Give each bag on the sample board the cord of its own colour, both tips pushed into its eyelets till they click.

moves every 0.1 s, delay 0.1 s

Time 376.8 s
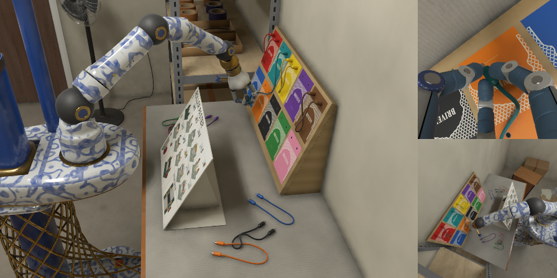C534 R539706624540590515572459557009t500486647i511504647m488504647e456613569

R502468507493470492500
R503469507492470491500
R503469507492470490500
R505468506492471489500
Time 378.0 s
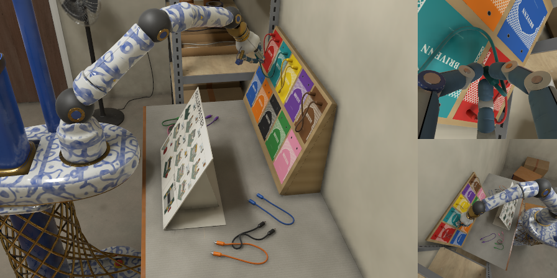C534 R548664632547577543440492580009t500486647i511504647m488504647e461603548

R513472503491475483500
R517476503492478484500
R521483503494482486500
R520494502497489492500
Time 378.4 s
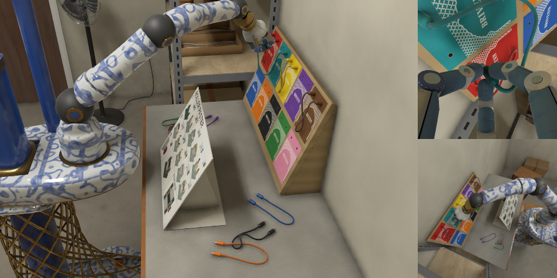C534 R554651633548572550417520551009t500486647i511504647m488504647e465607545

R517502502
R510503502
R502502501
hold
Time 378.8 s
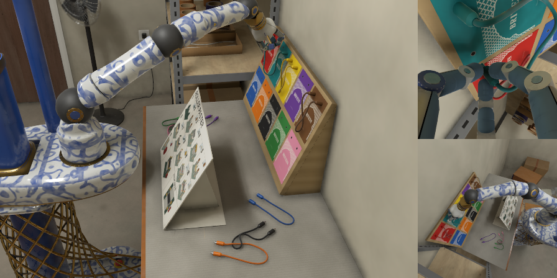C534 R561650634548570553414527542009t500486647i511504647m488504647e469615548

hold
hold
hold
R500499500
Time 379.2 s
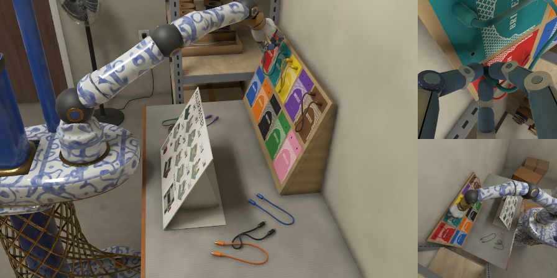C534 R561651634548570553414527542009t500486647i511504647m488504647e469614548

hold
hold
R502500498
R504500495
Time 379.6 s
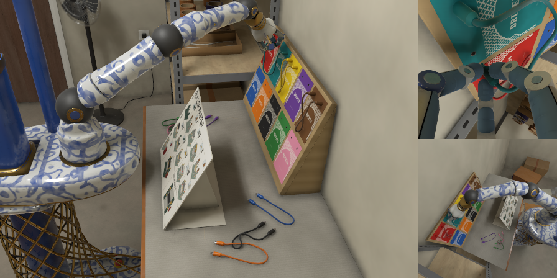C534 R561650634548570553414527543009t500486647i511504647m488504647e469614548

R505501495
R506501497
R504501499
hold
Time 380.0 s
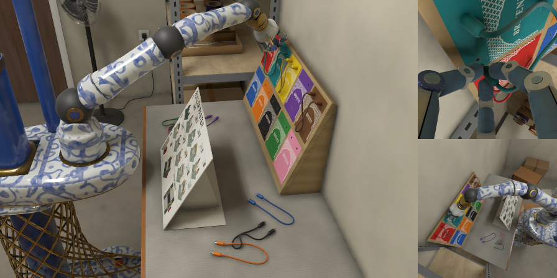C534 R563651632548570553414527542009t500486647i511504647m488504647e470616548

hold
hold
hold
R502500500
R503501501
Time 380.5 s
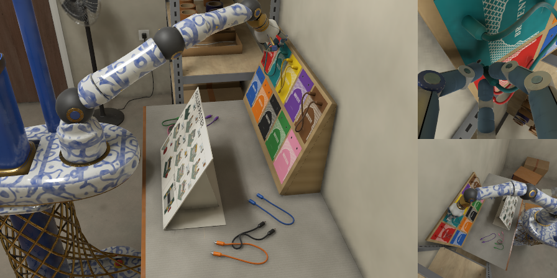C534 R564651632548570553414527543009t500486647i511504647m488504647e470616549

R503502502
R503502502
R503501502
R503501502
